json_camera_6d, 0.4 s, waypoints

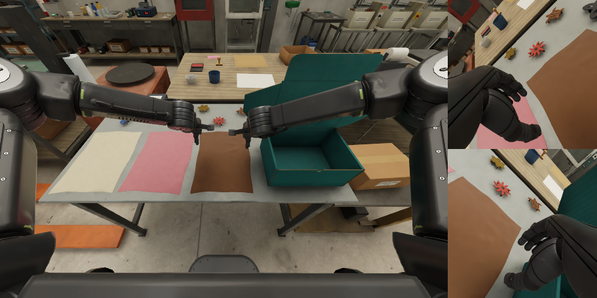R 89 -32 588, 0 64 77, 0 -77 64, 44, tips 12 11 104, 18 68 105, 3 68 105, -10 69 102, -23 70 92. L -103 -48 597, 0 64 76, 0 76 -64, 45, tips 12 -10 104, 18 -68 106, 3 -68 105, -10 -69 102, -23 -70 92. Base. Head 0 50. Camera 575, 0 -64 -77
{"right": {"position": [0.089, -0.032, 0.588], "rotation": [-1.000, -0.001, 0.002, 0.002, -0.765, 0.644], "gripper": 0.044, "thumb": [0.012, 0.011, 0.104], "index": [0.018, 0.068, 0.105], "middle": [0.003, 0.068, 0.105], "ring": [-0.010, 0.069, 0.102], "little": [-0.023, 0.070, 0.092]}, "left": {"position": [-0.103, -0.048, 0.597], "rotation": [1.000, 0.003, 0.002, -0.001, 0.765, -0.644], "gripper": 0.045, "thumb": [0.012, -0.010, 0.104], "index": [0.018, -0.068, 0.106], "middle": [0.003, -0.068, 0.105], "ring": [-0.010, -0.069, 0.102], "little": [-0.023, -0.070, 0.092]}, "base": [0.000, 0.000, 0.000], "head": [0.002, 0.873]}

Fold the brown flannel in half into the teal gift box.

{"right": {"position": [0.083, 0.017, 0.678], "rotation": [-1.000, -0.002, 0.000, 0.002, -0.767, 0.642], "gripper": 0.044, "thumb": [0.012, 0.011, 0.104], "index": [0.018, 0.069, 0.105], "middle": [0.003, 0.067, 0.104], "ring": [-0.010, 0.069, 0.102], "little": [-0.023, 0.071, 0.091]}, "left": {"position": [-0.089, 0.017, 0.678], "rotation": [1.000, 0.001, 0.000, -0.001, 0.767, -0.642], "gripper": 0.045, "thumb": [0.012, -0.010, 0.105], "index": [0.018, -0.068, 0.106], "middle": [0.003, -0.068, 0.105], "ring": [-0.010, -0.069, 0.102], "little": [-0.023, -0.071, 0.092]}, "base": [0.000, 0.000, 0.000], "head": [0.002, 0.873]}
